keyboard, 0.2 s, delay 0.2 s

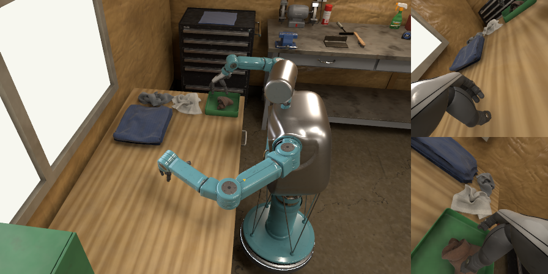R 96 1045 1701, 17 98 -8, -91 19 38, 83, tips 15 -1 126, 21 94 128, 5 101 125. L -176 1076 1009, 0 100 0, 44 0 -90, 31, tips 15 -24 124, 21 -70 125, 4 -70 125. Base. Camera 1979, 0 64 77, 100 -1 0

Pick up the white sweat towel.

R> a9 r6 s2 e1 j1 x7 thumb 0 3 0 index 0 -3 0 middle 0 -3 0
